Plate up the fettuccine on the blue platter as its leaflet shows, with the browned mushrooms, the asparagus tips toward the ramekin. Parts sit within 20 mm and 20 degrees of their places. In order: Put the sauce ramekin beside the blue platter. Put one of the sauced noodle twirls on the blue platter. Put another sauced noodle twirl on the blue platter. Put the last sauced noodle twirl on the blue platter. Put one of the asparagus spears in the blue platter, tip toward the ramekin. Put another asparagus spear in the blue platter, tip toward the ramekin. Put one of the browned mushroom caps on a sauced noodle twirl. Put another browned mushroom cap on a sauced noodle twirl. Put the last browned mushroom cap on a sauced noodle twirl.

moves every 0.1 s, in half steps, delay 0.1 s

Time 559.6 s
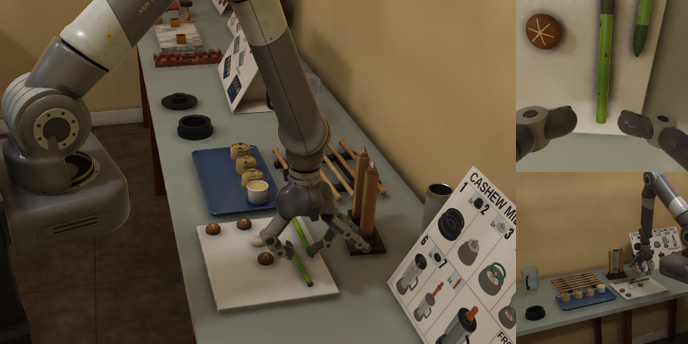C529 R521703524503600501596497526032t500468657i530625657m500524660r470623659e474545526

R501504499t500505501
R501504499t500504500i500499501m500497499r500501499
R503504497t500502500i500500499m500499500r500502498
R503504497i500499501m500498499r500501499
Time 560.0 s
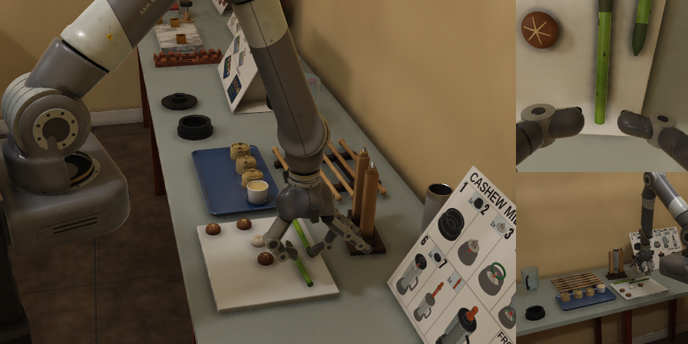C529 R521704524504600501596495526026t500473658i530624657m500523660r470622659e475546525

R503504497501500499500i500502498m500501500r500504497
R501504499
R501502499i500502498r500502498
Ri500502498
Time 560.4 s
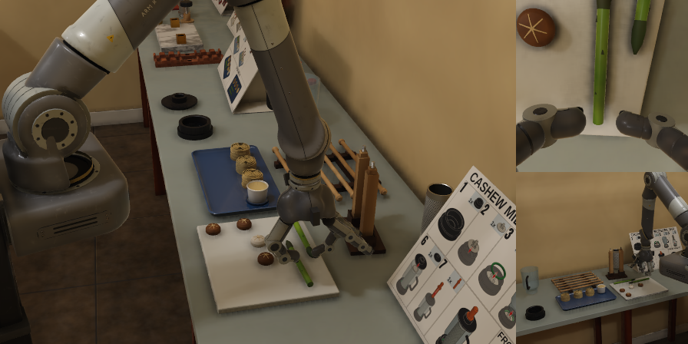C529 R522704523505600502596495526025t500474658i530623659m500523660r470624657e476546524

hold
Ri500503497
R500502500
R500514500
R500530500497500500500
